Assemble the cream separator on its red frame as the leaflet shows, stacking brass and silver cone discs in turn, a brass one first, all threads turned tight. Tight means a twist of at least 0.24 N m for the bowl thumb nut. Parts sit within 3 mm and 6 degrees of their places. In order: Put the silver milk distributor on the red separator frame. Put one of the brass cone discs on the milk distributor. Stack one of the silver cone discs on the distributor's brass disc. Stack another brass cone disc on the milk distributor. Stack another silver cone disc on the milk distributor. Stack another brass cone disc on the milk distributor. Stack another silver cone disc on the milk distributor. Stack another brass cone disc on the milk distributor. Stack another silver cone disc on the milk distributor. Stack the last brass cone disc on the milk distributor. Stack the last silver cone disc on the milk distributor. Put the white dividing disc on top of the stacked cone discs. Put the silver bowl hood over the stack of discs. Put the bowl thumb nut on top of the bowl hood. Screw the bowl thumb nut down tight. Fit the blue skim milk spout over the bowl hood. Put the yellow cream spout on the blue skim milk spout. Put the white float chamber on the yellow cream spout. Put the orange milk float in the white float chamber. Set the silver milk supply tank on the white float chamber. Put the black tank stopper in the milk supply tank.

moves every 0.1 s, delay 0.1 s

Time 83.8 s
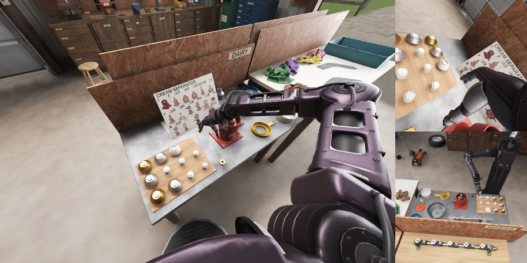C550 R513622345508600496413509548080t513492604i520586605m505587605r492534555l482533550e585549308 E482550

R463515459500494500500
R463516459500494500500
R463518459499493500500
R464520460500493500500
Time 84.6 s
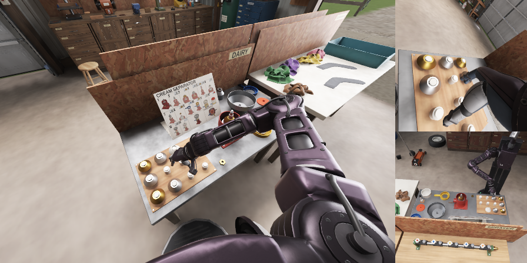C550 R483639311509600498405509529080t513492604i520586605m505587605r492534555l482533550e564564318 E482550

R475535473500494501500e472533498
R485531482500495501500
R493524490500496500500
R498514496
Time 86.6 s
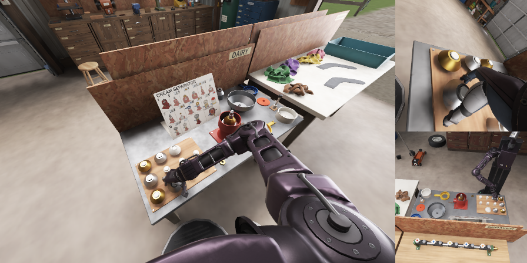C550 R474666301509600498402509520080t513492604i520586605m505587605r492534555l482533550e549586315 E482550

hold
R500501499
Rt500507501i500496500m500493500
Rt500514500i500489500m500487500
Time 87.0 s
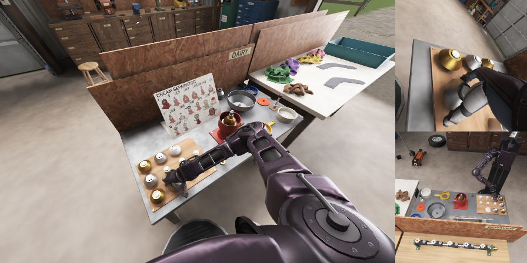C550 R474666301508600498402508520080t513492604i520586605m505587605r492534555l482533550e549587315 E482550

Rt500514501i500489500
Rt499511500i500490500m500487501
Rt500501500i500501500m500501500
Rt500506500i500499500m500502500r500500499l500500499
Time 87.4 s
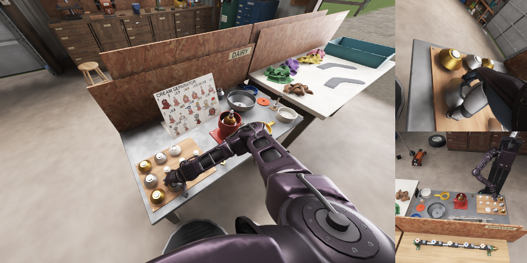C550 R474667301508600498402509520059t512503605i520577605m505572605r492534555l482533550e549588314 E482550

Rt501512501i499496501m500502500r500500497l500500498
Ri499494501m500499500
Rt501513500i499491501m500495500l501500498
Rm500494499r500500498l501500498
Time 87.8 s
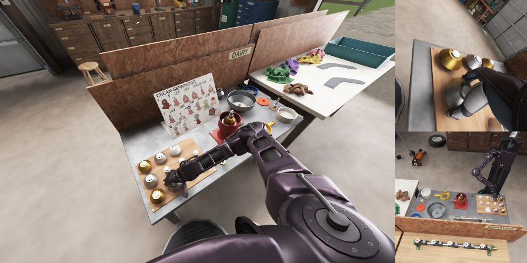C550 R474667301508600498402509520059t512504605i520578606m505574605r492534553l482533548e549587314 E482550

Rr500500498
Rm500498500r500500498l500500498
hold
R499499500r500500498l500500498
R499492500
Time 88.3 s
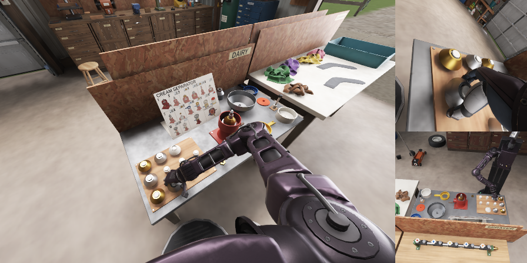C550 R474667301508600498402509520057t513504605i520577606m505571605r492534551l483533546e549587314 E482550

R499485499
R499480499t502513499i500493500r499501498l500501499e502487506
R500477500501501500500e503484507
R504471505500503500500
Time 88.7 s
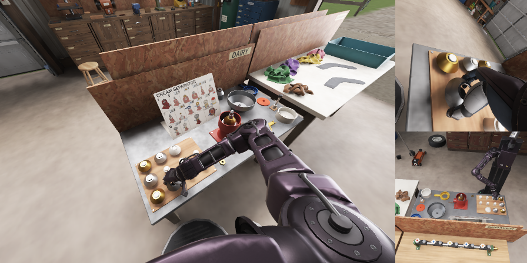C550 R474661301508600498402508520057t513504605i520577605m505571605r492534549l482533544e550584316 E482550

R509465510500504500500
R517462518500505500500
R523462524500506499500
R526465529500506499500t500510500i499493501m500497500r500501499l500501499
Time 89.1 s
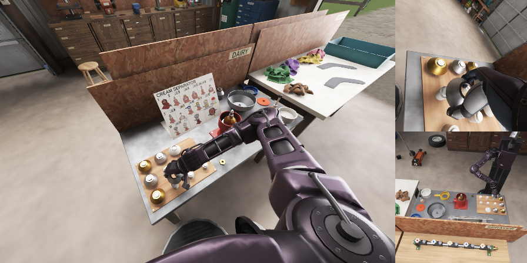C550 R478647306508600498404508526055t514506604i520577605m505571605r491535548l482534544e557574318 E482550

R528470531500506500500
R529474533500506500500e531466493
R531475534500507499500
R532476535500507499500
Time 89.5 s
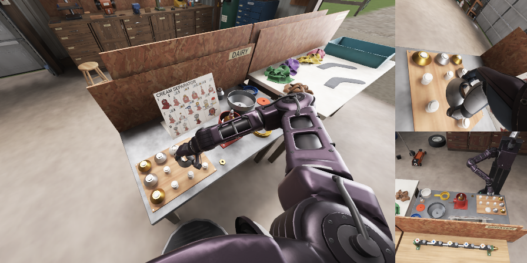C550 R492632321508600498407508535056t513505604i520576605m505571605r491535547l482535543e573556316 E482550

R532479535500506500500
R532480536500506500500
R533481536500506499500
R533483536500506499500
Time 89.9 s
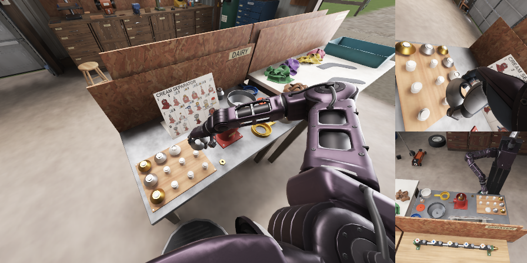C550 R505624335507600497410508543056t513505604i520576605m505571605r491535547l482535543e580550311 E482550

R533484537500506500500
R533485537500507500500
R534486537500507499500e507496494
R534488538500506499500e503497497
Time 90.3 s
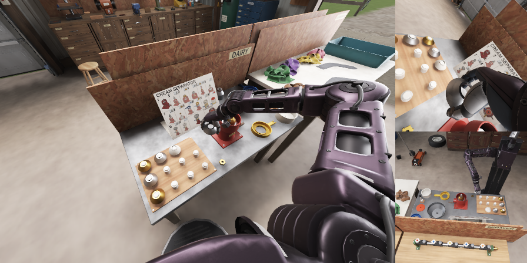C550 R519617351507600496415508552056t513505604i520576605m505570605r491535547l482535543e587547307 E482550

R534489538501506499500
R534491538501506499500
R534493537500506500500
R533496536500506500500
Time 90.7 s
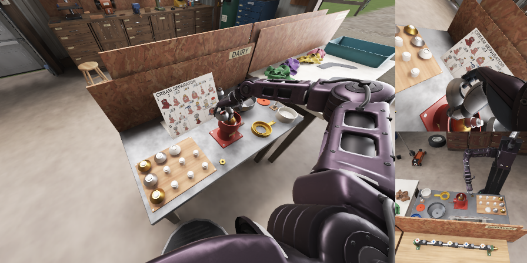C550 R534612368507600495420509559056t513505604i520576605m505570605r491535547l482535543e587547306 E482550

R530500533501506499500
R523506524501505499500
R514510515
R506507506
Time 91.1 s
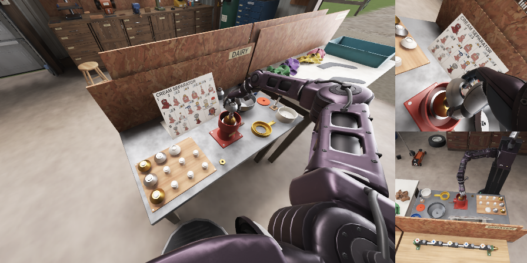C550 R547613382506600494425509565056t513505604i520576605m505570605r491535547l482535543e583551309 E482550

R501502501501501499500
hold
hold
hold
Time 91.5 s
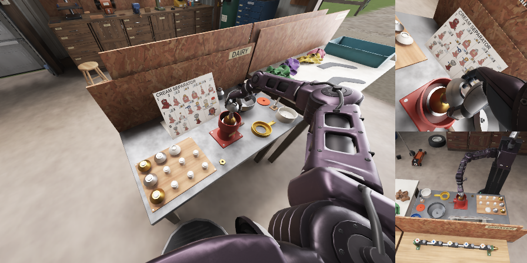C550 R549615384507600495426509566056t513505604i520576605m505570605r491535547l482535543e581552310 E482550

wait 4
R499499498
hold
R499499498
hold
hold
R500507499
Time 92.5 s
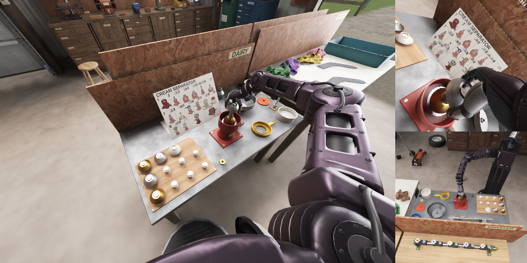C550 R548615383507600495426509567056t513505604i520576605m505570605r491535547l482535543e582552310 E482550

R500515499e496507504
R499520499e495507503
R499522498500500500500
R499522498
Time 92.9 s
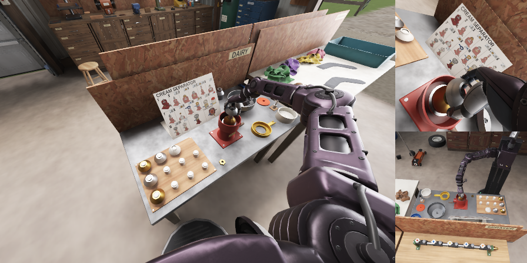C550 R549622384507600495426509567056t513505604i520576605m505570605r491535547l482535543e580555311 E482550

R499520499
R500516499
R499512499t501509500i499495500m500499500
R499508499t500503500i500498500
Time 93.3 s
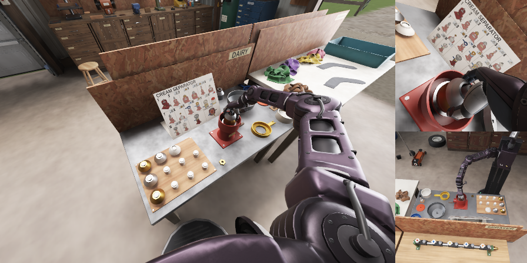C550 R549631383507600494426509567056t513505604i520576605m505571605r491535547l482535543e578560312 E482550

R498504499t500499500i500501500m500501500
R499503499t500497500i500503500m500503500
R499504499t500495500i500505500m500505500
R499505499t500490500i500508500m500514500r500500503l500500502
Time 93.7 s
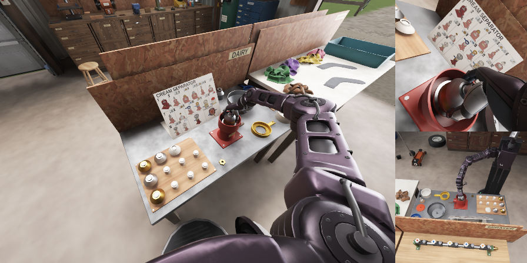C550 R548633384507600495426509567063t513501604i520580605m505574605r491535547l482535543e577562312 E482550

R498504499t500492500m500514500r500499503l500499502
R499502499t500496500i500501500m500512500r500498506l501498505
R499500499t500501500m500502500r500499505l500499503
hold
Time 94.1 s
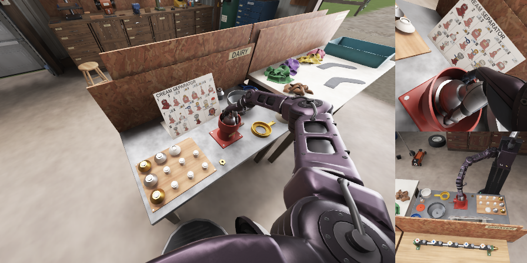C550 R548635384507600495426509566078t513494604i520584605m505586605r492534553l482533547e577563313 E482550

Rm500498500r500500502l500500501
Rr500500502l500500501
Rm500499500
R499497499l500500501
R500490499m500499500l501500501
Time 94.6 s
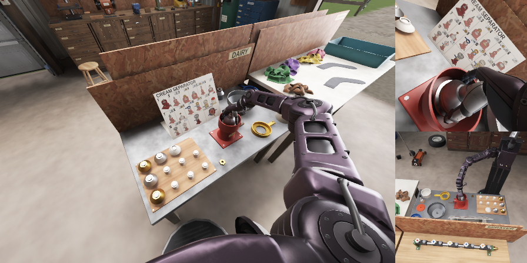C550 R548635384507600495426509566076t513495605i520584605m505584605r492534555l481533548e577563313 E482550

R500481498
R499476498l501500501
R500474498
R499474499e505485498
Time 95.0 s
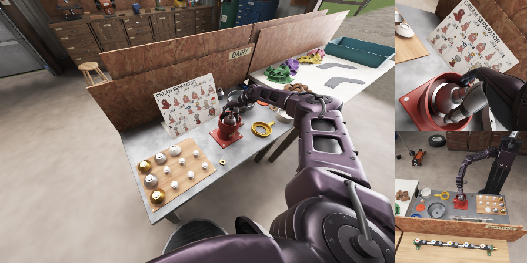C550 R548627384507600495426509567075t513495605i520584605m505584605r492534556l482533549e579559312 E482550

R499475499e504484498
R498476497
R495479494500499500500t500497500i500503500m500503500
R485487485500497500500
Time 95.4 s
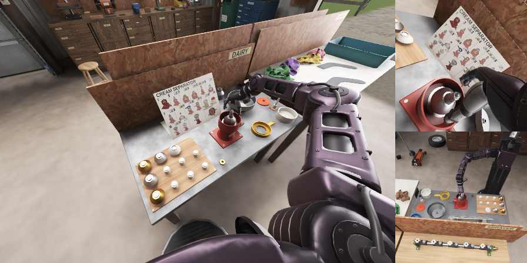C550 R548616383507600495426509566076t513495605i520584605m505584605r492534556l482533549e581553311 E482550

R475495474500496500500
R467500466500495500500
R463502461500495500500
R461504461499495500500e503492497
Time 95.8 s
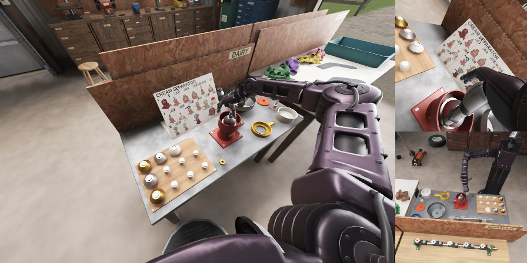C550 R536615372508600496422509562080t513492604i520587605m505586605r492534556l482533549e585549308 E482550

R461505460499494501500e499491500
R460507460499494501500e497496502
R461508460500494500500e497505503
R461508460500494500500e494505505
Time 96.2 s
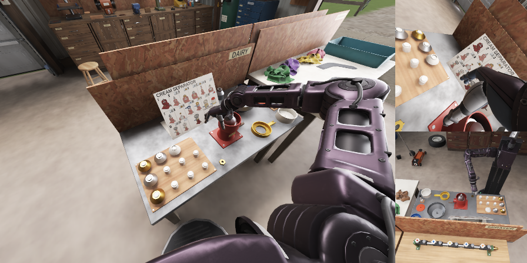C550 R520618355508600496417509555080t513492604i520587605m505586605r492534556l482533549e585546308 E482550

R462509460499494501500e487503509
R461510460499494500500
R461511460500494500500
R461512460500494500500
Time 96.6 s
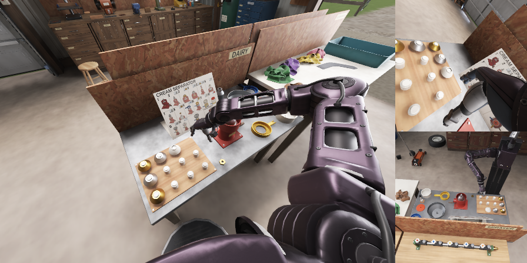C550 R504621339508600496412509547080t513492604i520587605m505586605r492534556l482533549e580547311 E482550

R462512461499495501500
R462513461499495501500
R462514462500494500500
R462515461500494500500e463520512
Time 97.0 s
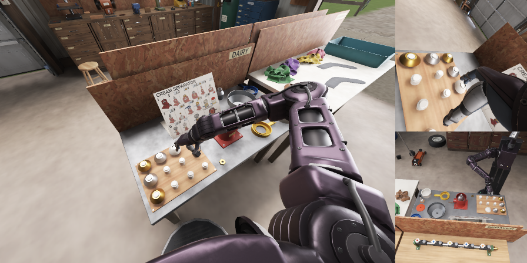C550 R488627322508600496409509540080t513492604i520587605m505586605r492534556l482533549e569554317 E482550

R463516462500494501500e461522509
R463518462500494501500e461523507
R464519463500494500500
R465522464500494500500
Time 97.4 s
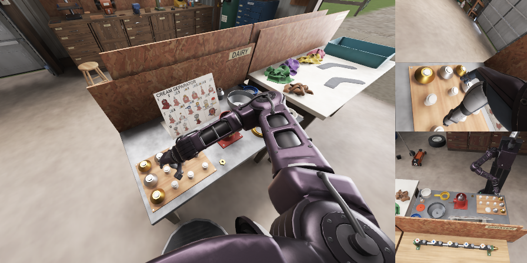C550 R470636304509600497405509530080t513492604i520587605m505586605r492534556l482533549e548566322 E482550

R466525465500495500500
R470529468500495500500
R474532473500495501500
R483529482500496501500e480522490
